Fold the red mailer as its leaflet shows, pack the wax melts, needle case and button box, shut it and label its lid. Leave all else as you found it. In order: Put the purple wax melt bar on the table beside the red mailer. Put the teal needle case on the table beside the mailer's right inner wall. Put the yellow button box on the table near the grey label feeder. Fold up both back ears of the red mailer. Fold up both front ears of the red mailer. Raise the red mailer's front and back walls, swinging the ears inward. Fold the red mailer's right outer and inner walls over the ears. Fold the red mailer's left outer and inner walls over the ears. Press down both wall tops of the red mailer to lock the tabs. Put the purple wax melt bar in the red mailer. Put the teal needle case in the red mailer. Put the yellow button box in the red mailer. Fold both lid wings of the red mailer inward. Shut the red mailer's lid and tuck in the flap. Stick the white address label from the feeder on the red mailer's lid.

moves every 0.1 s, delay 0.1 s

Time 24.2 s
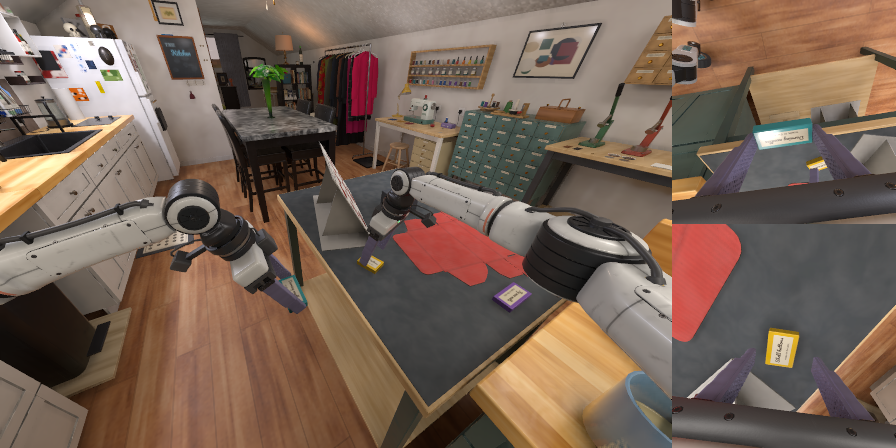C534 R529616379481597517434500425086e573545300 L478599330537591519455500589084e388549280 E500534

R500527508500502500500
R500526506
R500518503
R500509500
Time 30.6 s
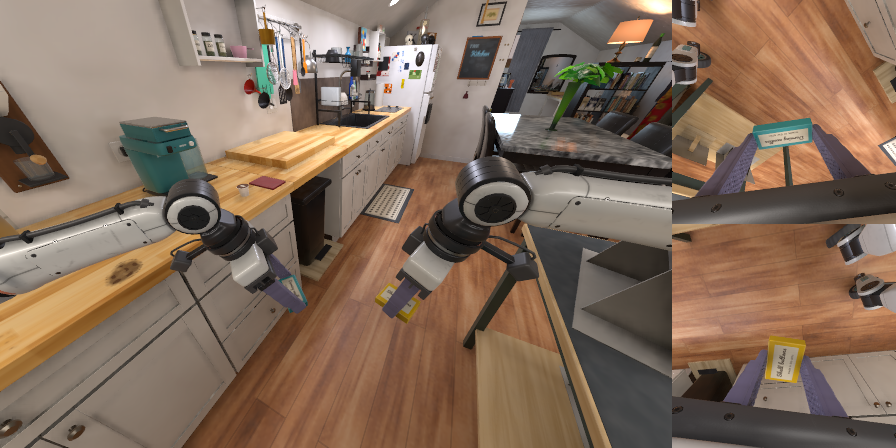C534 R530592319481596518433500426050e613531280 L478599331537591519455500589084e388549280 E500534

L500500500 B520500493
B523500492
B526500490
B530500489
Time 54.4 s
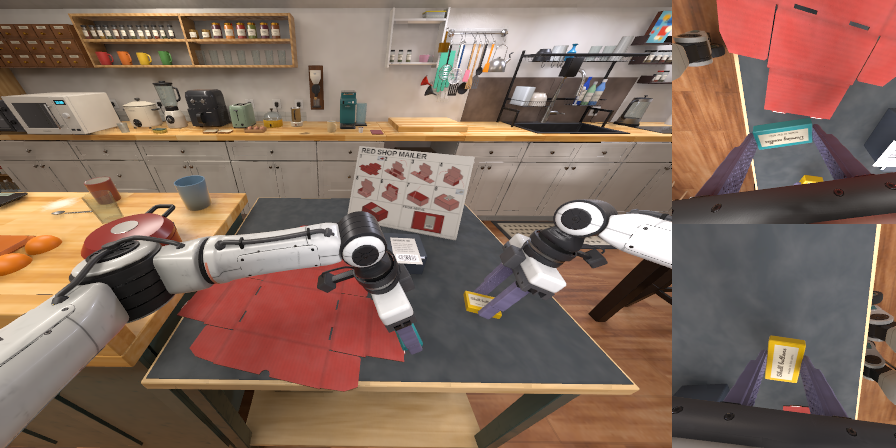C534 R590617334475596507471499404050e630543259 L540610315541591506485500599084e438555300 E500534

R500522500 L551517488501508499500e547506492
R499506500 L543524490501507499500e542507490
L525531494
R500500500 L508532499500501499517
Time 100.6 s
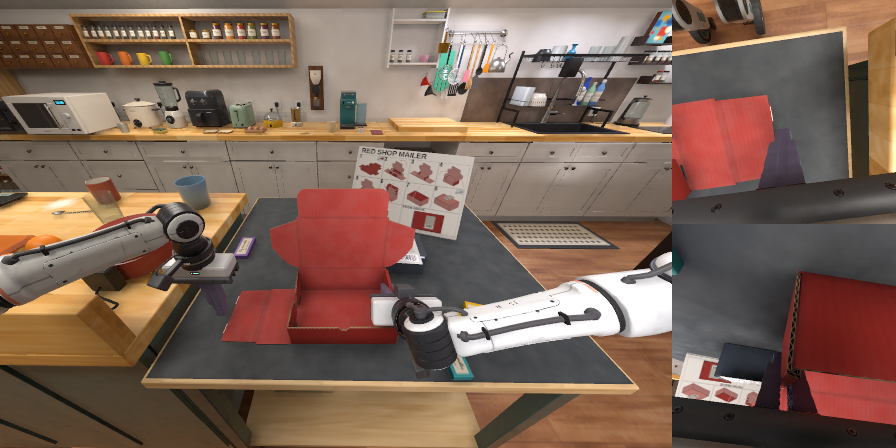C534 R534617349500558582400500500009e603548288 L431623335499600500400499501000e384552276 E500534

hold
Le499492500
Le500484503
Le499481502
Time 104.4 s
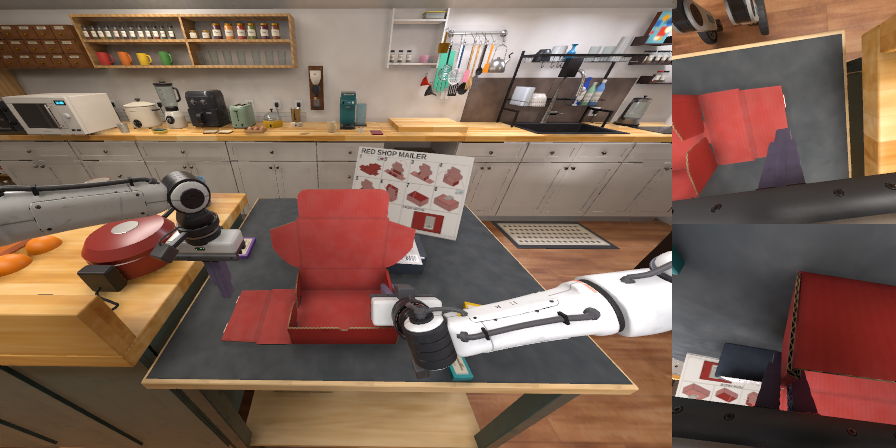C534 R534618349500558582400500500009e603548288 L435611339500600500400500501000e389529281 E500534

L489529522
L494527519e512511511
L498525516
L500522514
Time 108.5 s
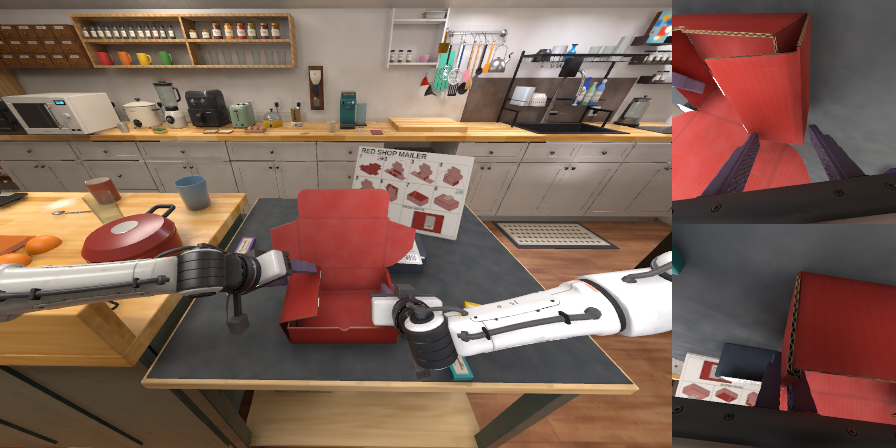C534 R534618349500558582400500500009e603548288 L478607351540568561413550501076e385545278 E500534

hold
hold
hold
hold
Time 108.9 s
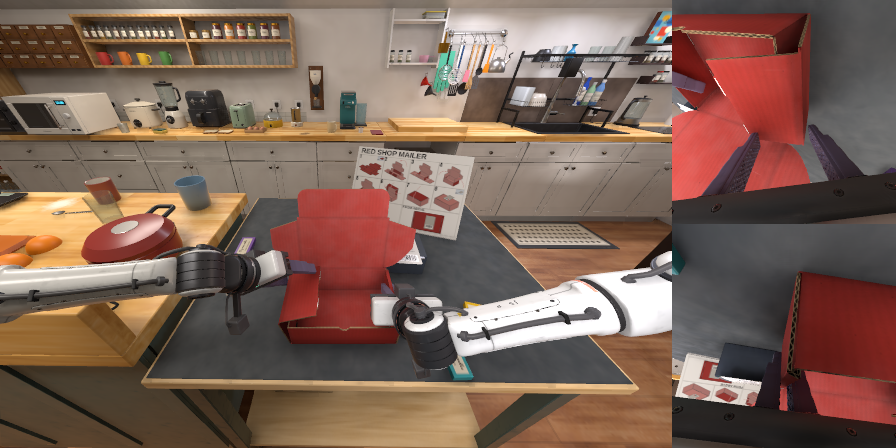C534 R534618349500558582400500500009e603548288 L478608351540568561413550501064e385545278 E500534

hold
L501501500500500501503
L505502500502499502500
L508503500505498504500
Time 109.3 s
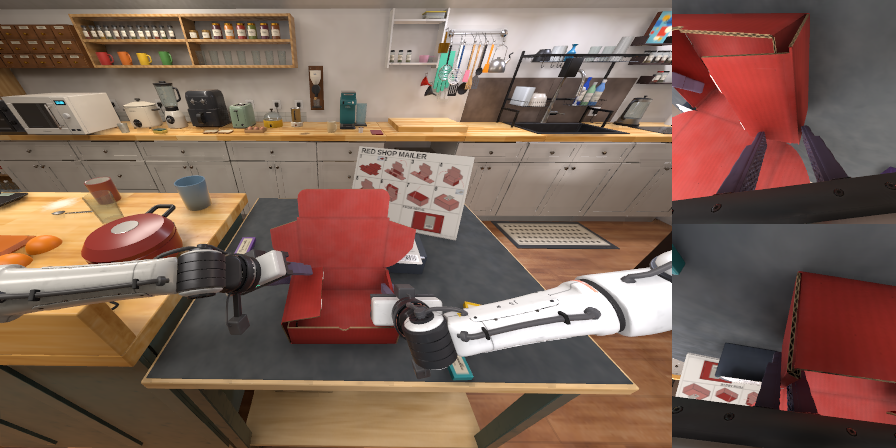C534 R535618349500558582400500500009e603548288 L478607351539568562413549501054e385545278 E500534

L508505500506497508500
L506506500506497512492e519502517
L504506500505498514500e521497518
L502505500503499514500
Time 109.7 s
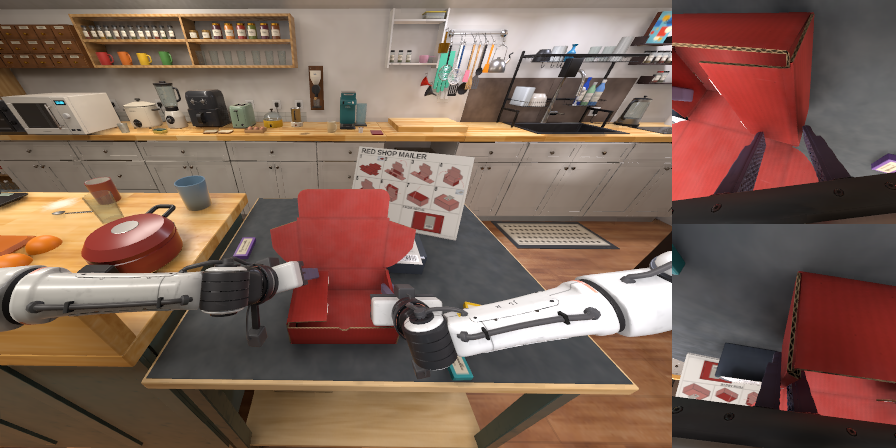C534 R534618349500558582400500500009e602548289 L481609351527566570407537501058e391547283 E500534

L502506500503499514500
L504506499503499513493
L503507500502500512500
L504508499502501511500
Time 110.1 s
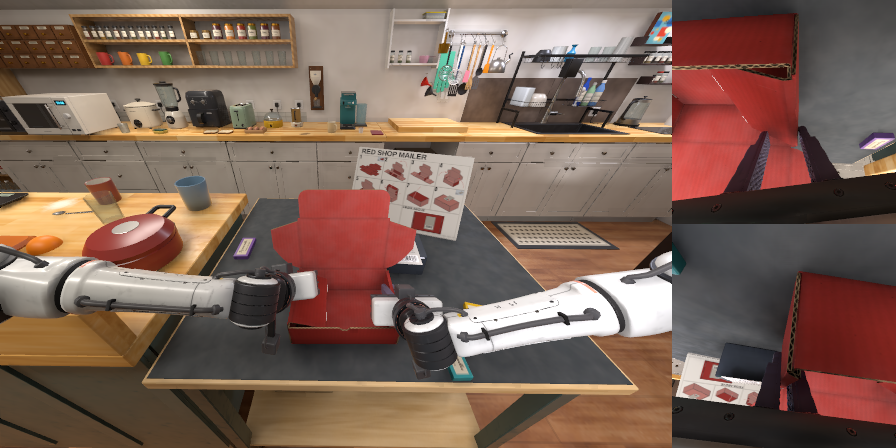C534 R535618349501558582400500501009e603548289 L481611351510566574401516500045e401547290 E500534

L503510499502501510500
L502511499502501510487
L500513499502501511500e518502508
L500517498502502511500e518504507
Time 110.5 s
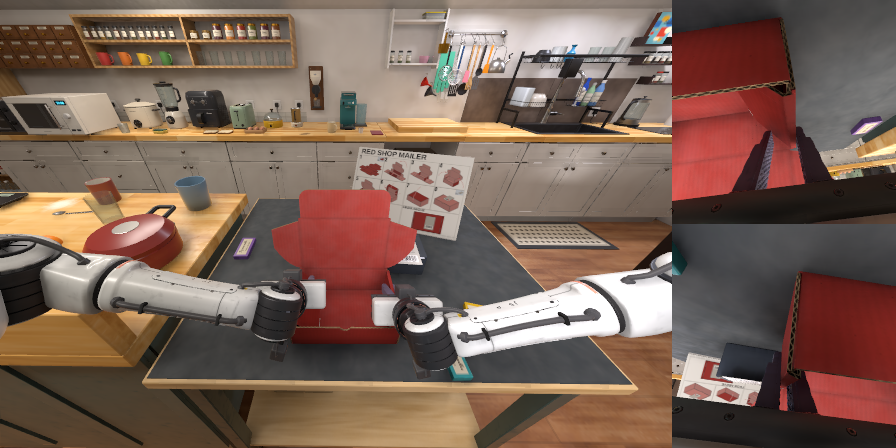C534 R535618349501557582400500501009e603548289 L480613351499562578400498500033e409547294 E500534

L498517498502501507500e510505504
L496514499501501502497e501505500
L494510499501500500500e495504498
L492508500e495505497
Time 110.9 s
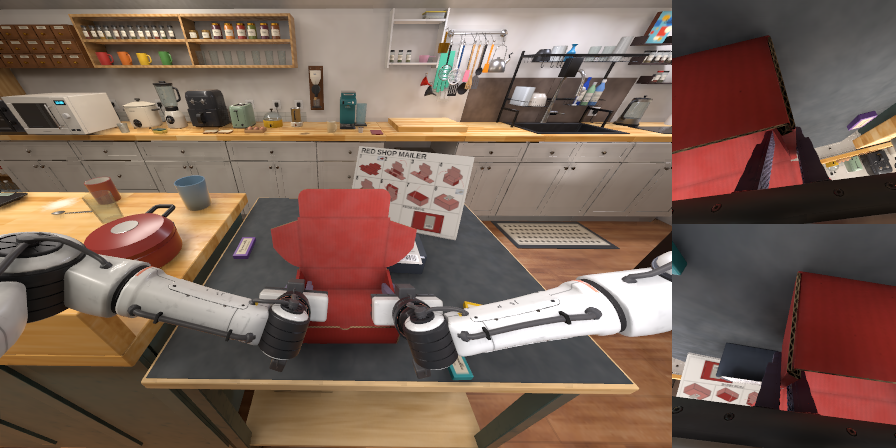C534 R535618349501558582400500501009e603548288 L478617350494559581401489501030e413548296 E500534

L494505500500500500500
hold
hold
R500500500500500500500 L500500500500500500500
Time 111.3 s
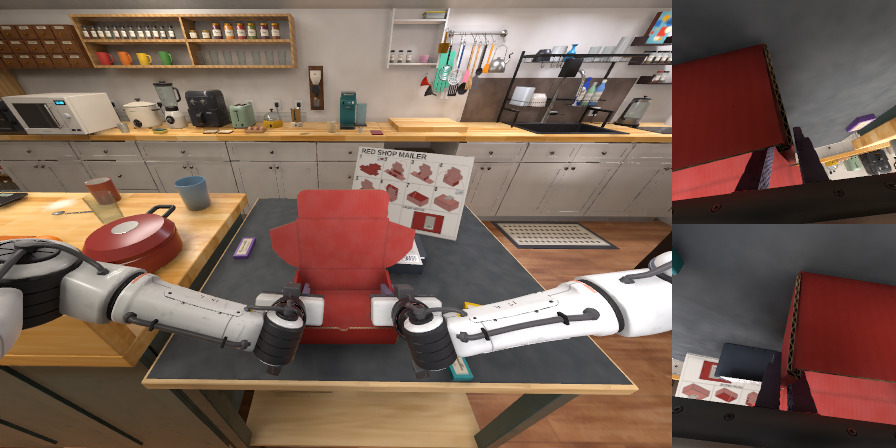C534 R534618349500557582400500500009e602548289 L476619350495558581401490501030e411550295 E500534

hold
hold
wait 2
L499501501
L498502501
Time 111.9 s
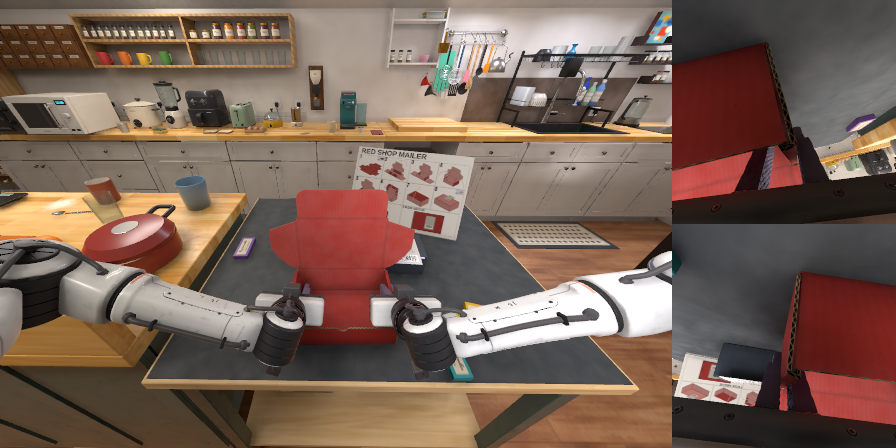C534 R534618349500557582400500500009e602548288 L477619350495558581401490501030e411550295 E500534

hold
hold
hold
L499500500499500501470
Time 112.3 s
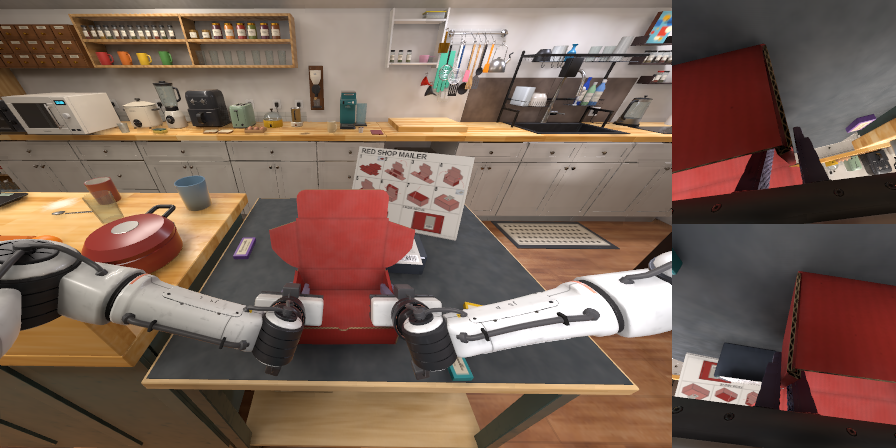C534 R534618349500557582400500500009e602548288 L476619350495558581401490501030e411550295 E500534

hold
L500500501500499500500
hold
hold
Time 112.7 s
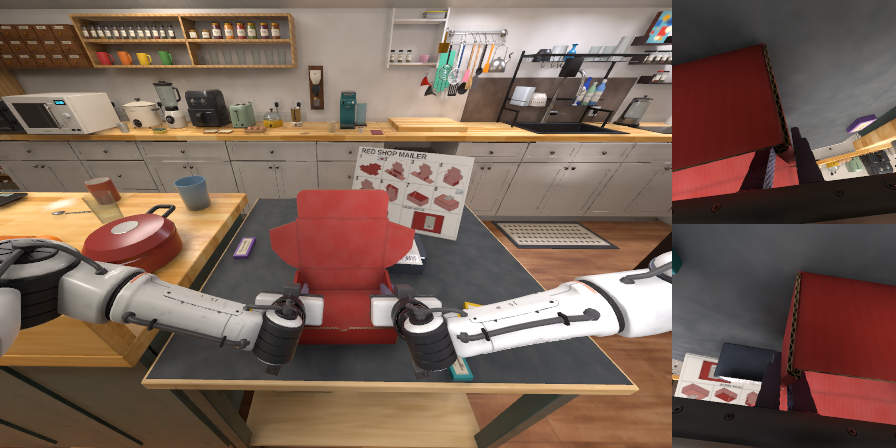C534 R535618349500557582400500500009e603548288 L476619350495559581401490501016e411550295 E500534

L499502500
hold
hold
R498502500499501499508 L499502500500499499508
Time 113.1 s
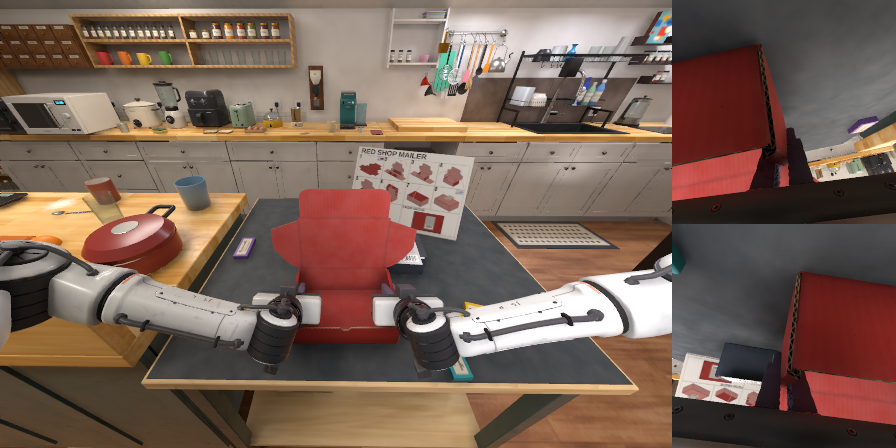C534 R535618349500557582400500500009e603548288 L476619350498559581400493502010e409550294 E500534

R498505501498502499500 L500502500500499494500
R499510501 L500506500500500496500
R500515501 L502511499
R501520500 L502515499
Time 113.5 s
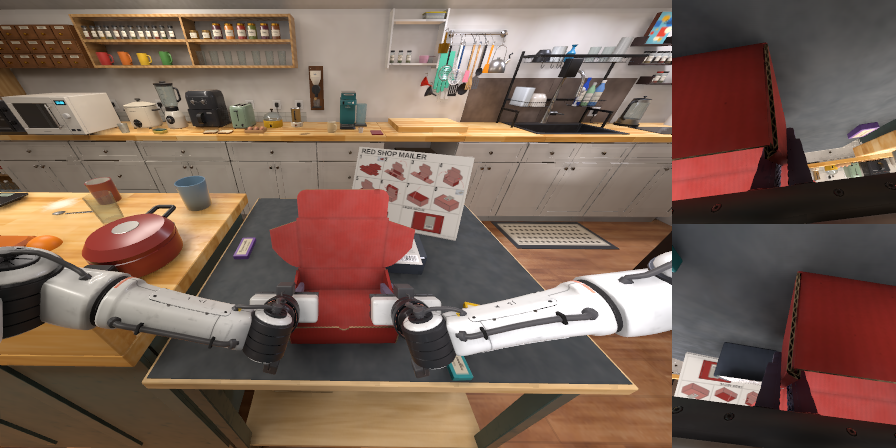C534 R534618350500557582400500500009e602549289 L476619351500559581400499500009e407551293 E500534

R501524500498501500508 L502518500
R501526501499501500508 L502518500e504505501
R500520501 L502515500
R501518501 L502517500
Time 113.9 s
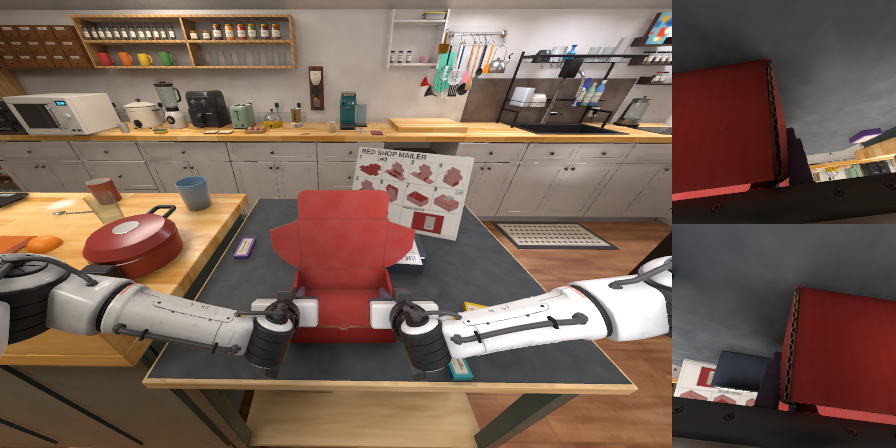C534 R534623350500559581400500501010e602551289 L476623351500559580400500500010e407553293 E500534

R501521501e493511502 L502520501
R501522502503501499508 L502523501
R501524503 L502525501
R501524503 L502524502
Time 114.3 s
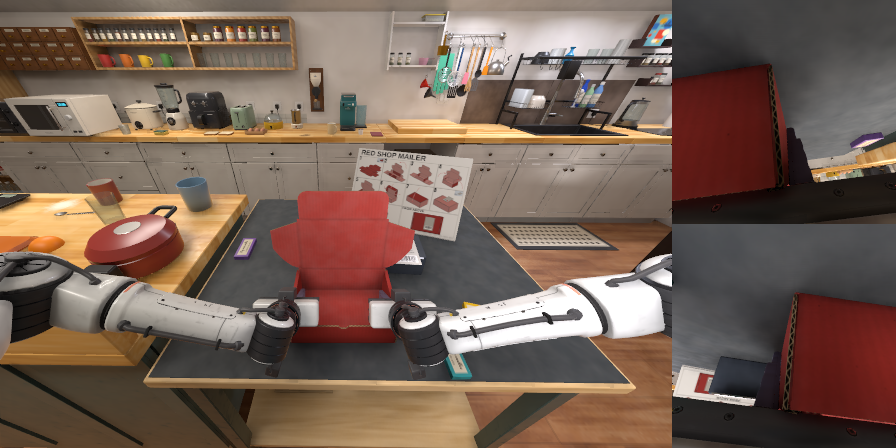C534 R534625350500562578400500501010e601551291 L476625351500562579400499500010e407553294 E500534

hold
hold
R501521504507501500520 L502521503507501500520
hold
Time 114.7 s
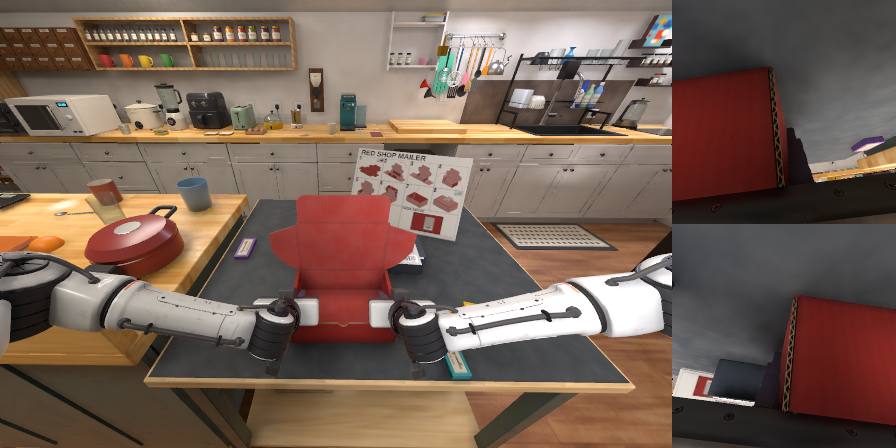C534 R534626350500564577400500501010e601551291 L476626351500564577400500500010e407553295 E500534

hold
hold
hold
hold
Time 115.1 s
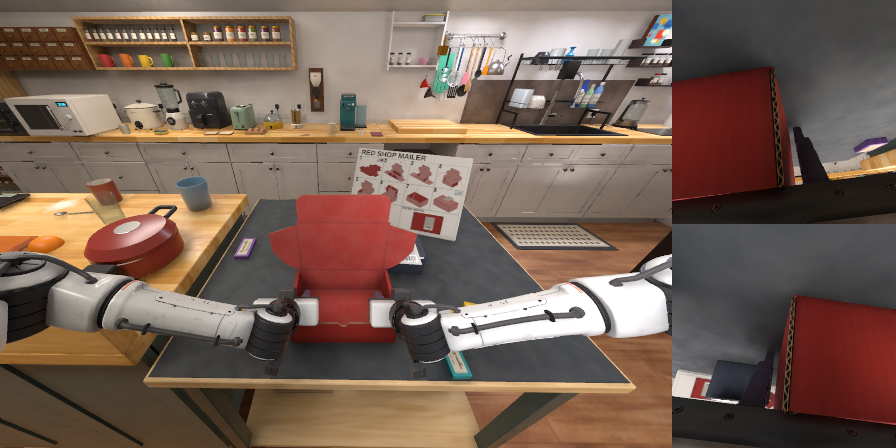C534 R534626350499564577400498500030e602550290 L477626351502564577400501502030e407553294 E500534

L498520504
hold
R503518505 L497517504
R503509505 L497508504
R503499505 L498498504
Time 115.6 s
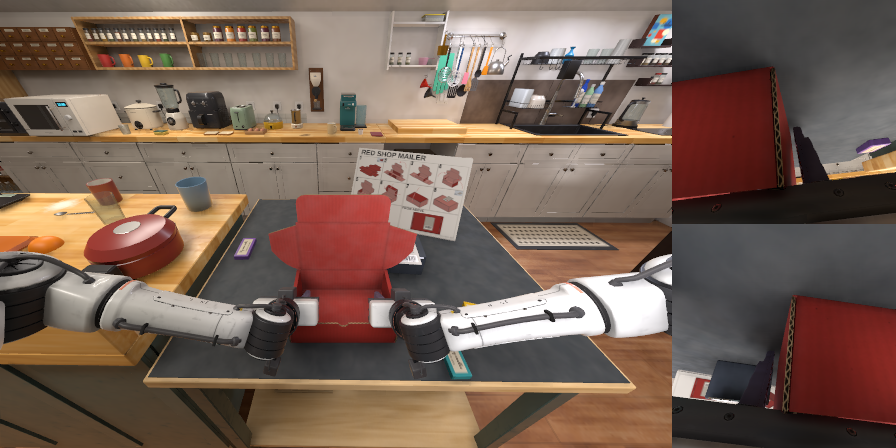C534 R534626350499564577400498500030e602550290 L477626351503564577400502503030e406553294 E500534

R503489505e496501502 L498489504e504501502
R501481503506501499500 L499480502506499501500e503493502
R499475495500500499500 L501475495500499500500e498485501
R500474487494501499500 L500474488494499500500
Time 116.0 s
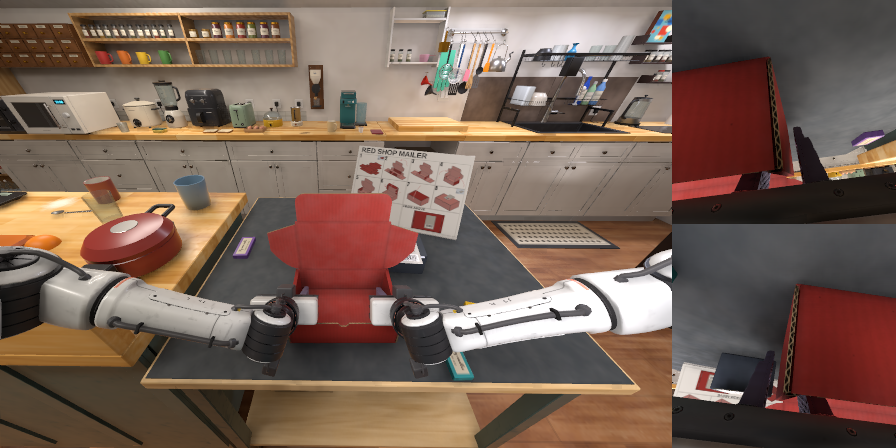C534 R534620349501562579400500501030e602548289 L476620350501561579400500502030e406550292 E500534

R500475482489501500500 L500475482489500500500
R500476479486500500500 L500476479486500500500
R500476478485500500500 L500476478485500500500
R499479480486500501500 L501478480486500500500
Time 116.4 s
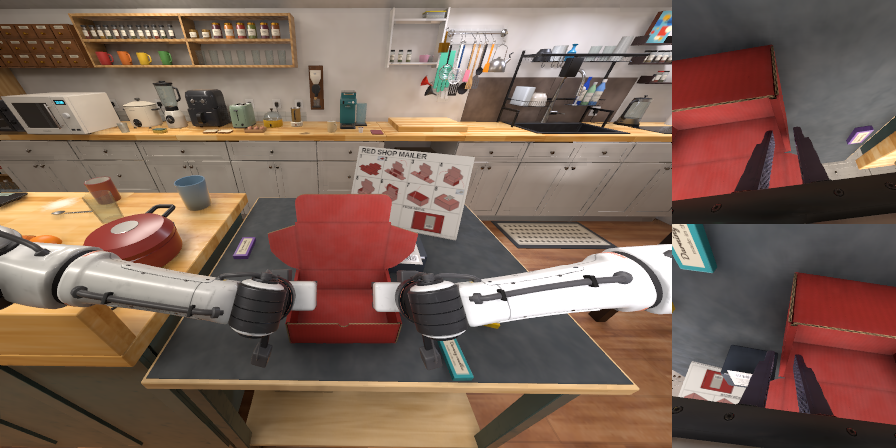C534 R534609341502573568400501501030e605538287 L476609342501573569400500501030e403541292 E500534

R498488489 L501488488
R499497497498500500500
L500501500499500500500
hold
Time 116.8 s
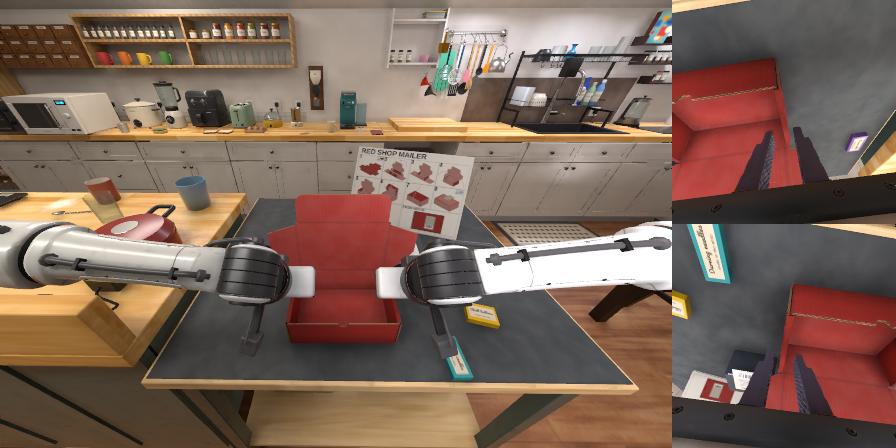C534 R534603336501581559400500501030e606533286 L476603337501581559400500501030e402536291 E500534

hold
hold
hold
R500501499e500497500 L500502500
hold
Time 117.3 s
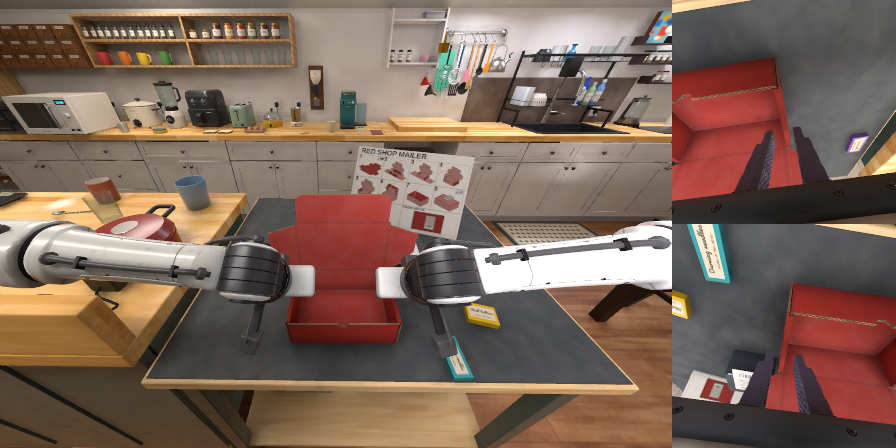C534 R534603336501581559400500501030e606533286 L476603337501581559400500501030e402536291 E500534

R500501499
hold
hold
R508492494494490491540 L476494505499500500540e479493486
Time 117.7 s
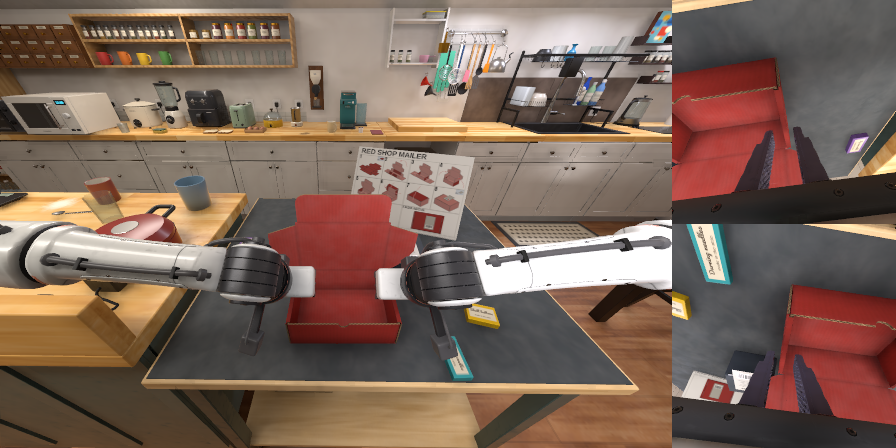C534 R534604336501581559400500501030e606532286 L476604337501581559400500501030e402536291 E500534

R517484488488480482540 L453488510498500500540e459489471
R519481485487476480540 L444485511498499500540e456493465
R520486484486475482540 L444485512498499500540e461495463
R522496483485473485540 L446486513497500500529e466496463
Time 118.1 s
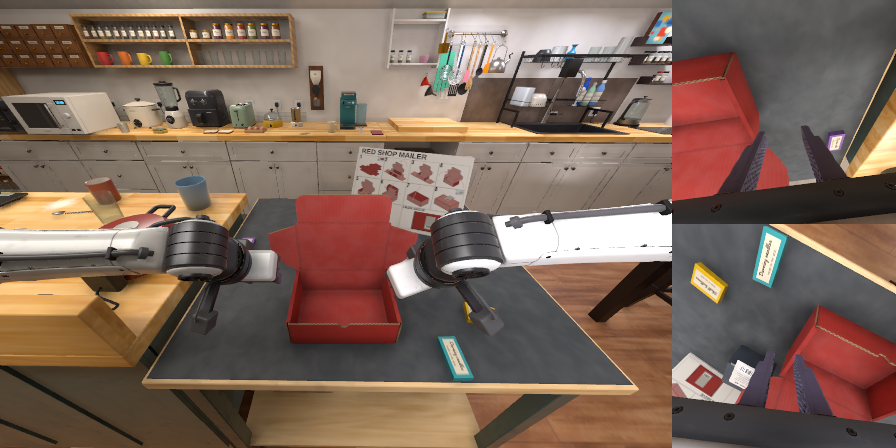C534 R541597330506588546407522470040e608525283 L457599341500583556400500500064e388533281 E500534

R522505482485472488540 L447487514e473499466
R523510482485472490540 L451492523498499501500e484499478
R524513482485471491529 L458499533497499501500
R524515481486470493500 L471507544497499500500
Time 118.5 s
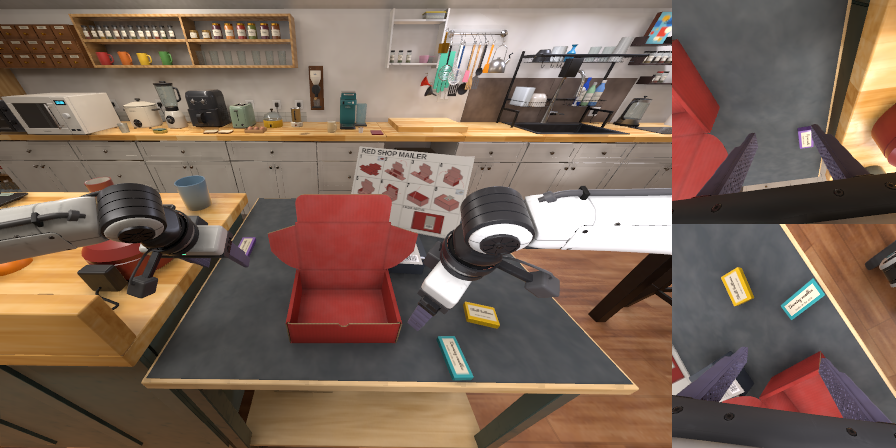C534 R551599322506596528433525430119e615522277 L434594350500585553400500500082e376532267 E500534

R523516481487469496500 L483514551498499500500
R523515481487468498500 L490517554498499501500
R523517481487469500500e515509483 L493518554498499501500e530506534
R520527484489474501500e511511488 L493519554499500500500e534508533
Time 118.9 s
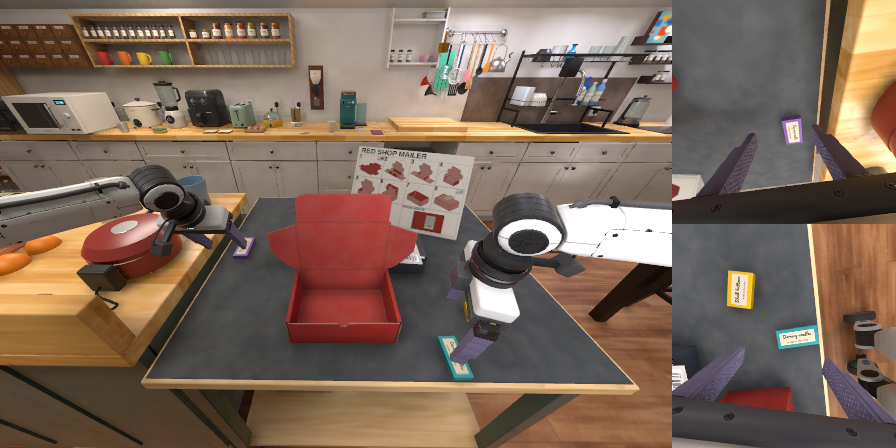C534 R561606313502600510476510403120e622527269 L426600373500587549400500499082e383534275 E500534

R515534488492480501500e506513494 L493521552499500500500e537513533
R508523493496489500500 L495530543e537518528
R503507498 L497536531500499501500e533522520
L498525516
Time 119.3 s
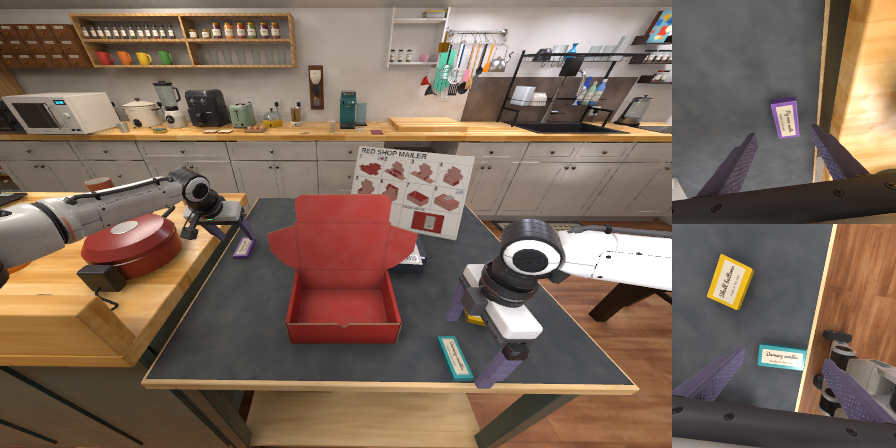C534 R567617309500600500500500400120e625532265 L423611393500588547400500499082e399539289 E500534

R500500500500500500500
hold
hold
hold
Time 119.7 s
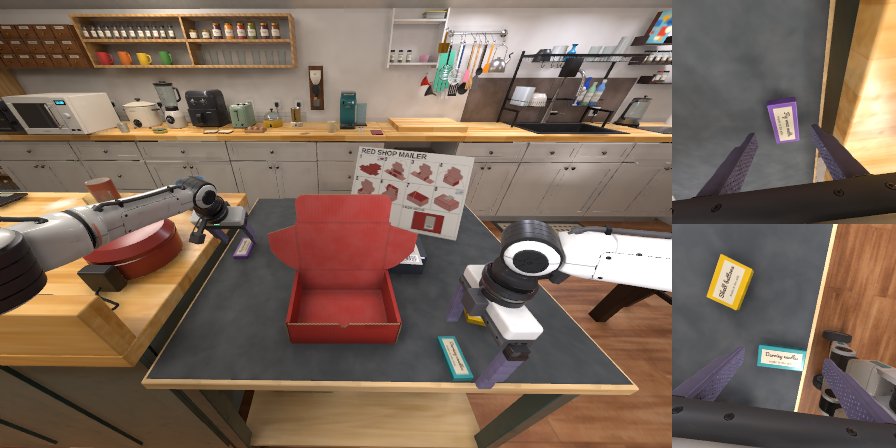C534 R567617309500600500500500400120e626532265 L423615396499588547400500498082e404544292 E500534

hold
R500499500
L501500500
hold
hold
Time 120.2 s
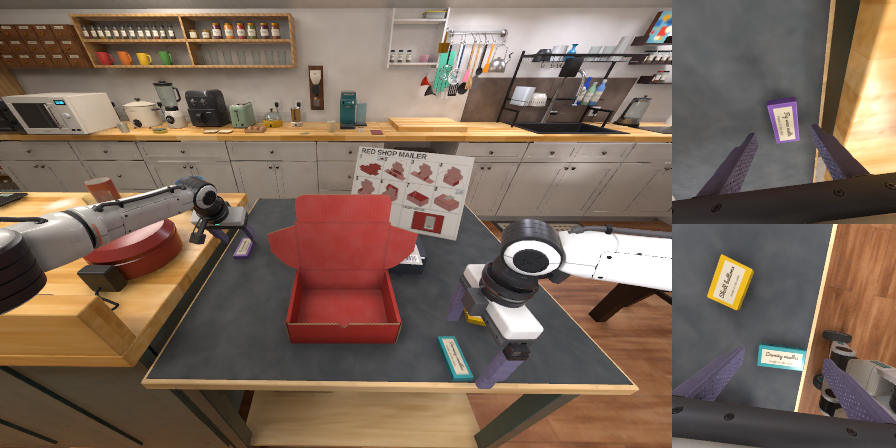C534 R567617309500600500500500400120e626532265 L423615396499588547400500498082e404544292 E500534

L499515504500501500500
L499528507
R500500501 L499528505
L499518502500500500500
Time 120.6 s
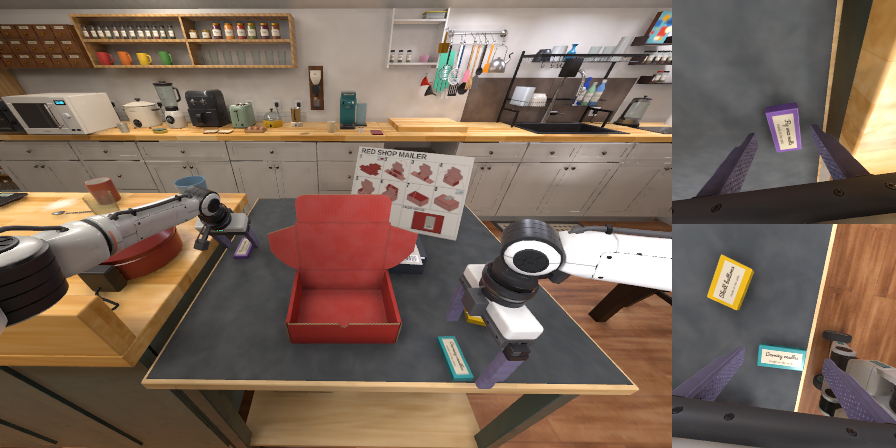C534 R567617309500600500500500400120e626532265 L423623397499588547400500499082e407548293 E500534

L500509500
hold
hold
hold
hold
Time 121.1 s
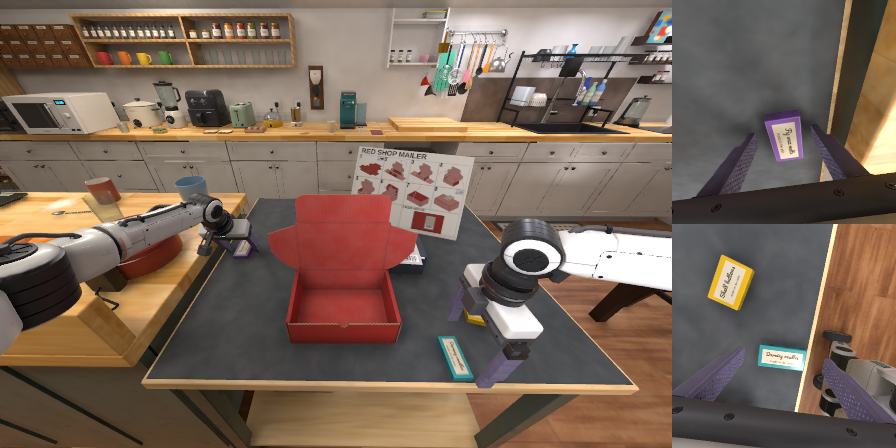C534 R567617309500600500500500400120e625532265 L423626398499588547400500499082e409551294 E500534

hold
hold
L499499500
hold
L500500500
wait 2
L500500500500500500460
L500500500500500500460
L500500500500500500460
hold
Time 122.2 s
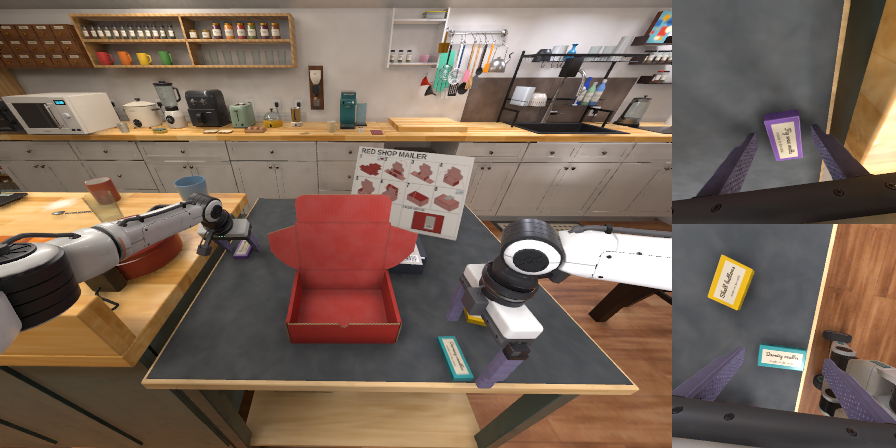C534 R567617309500600500500500400120e626532265 L423626398499588547400500499082e409550294 E500534

L500500500500500500468
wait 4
L500500500500500500490
hold
hold
L501474496
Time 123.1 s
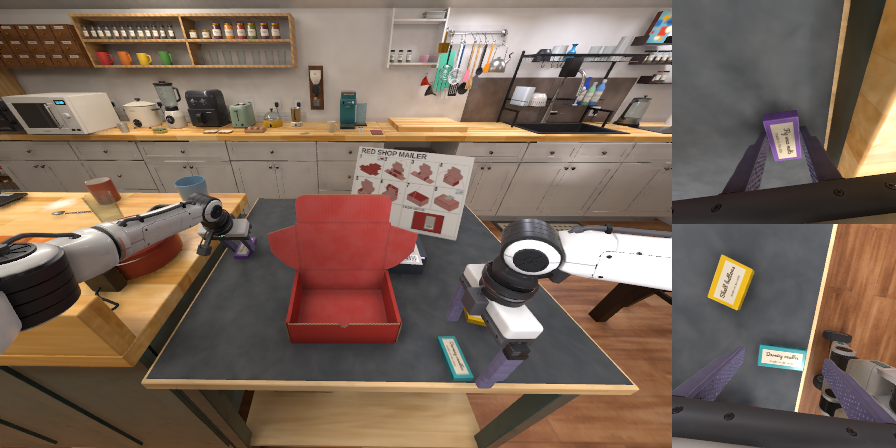C534 R567617309500600500500500400120e626532265 L423626398499588547400500499047e409550294 E500534

L502450490e478470492
L504453476e469469485
L507471462e464478478
L508480453e462483472
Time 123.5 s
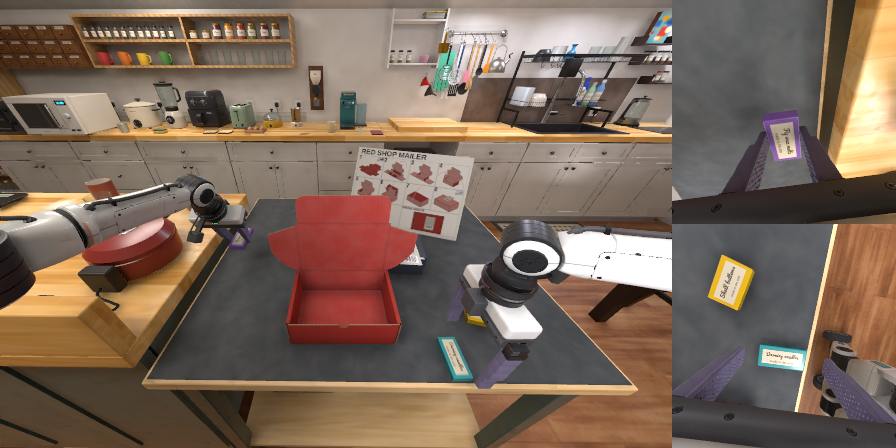C534 R567617309500600500500500400120e625532266 L424611392499588548400500499047e400541290 E500534

L510480445e464484469
L513481441e469487470
L517485441e475492473
L523489444499501500500e483492479
